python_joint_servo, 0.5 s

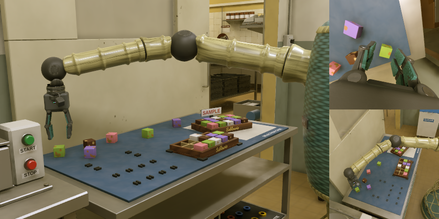R joints 103 18 61 49 -64 -80 -81, 1007 -170 98, -1 0 -100, 96 29 -1, 52. Torso joints 578. Camera 444 1023 427, 14 -97 -19, -99 -14 -2
arm.servo_j([1.792, 0.310, 1.069, 0.861, -1.118, -1.402, -1.408])
arm.gripper.move(0.052)
torso.move(0.578)

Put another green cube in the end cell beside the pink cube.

arm.servo_j([1.771, 0.296, 1.058, 0.830, -1.124, -1.381, -1.429])
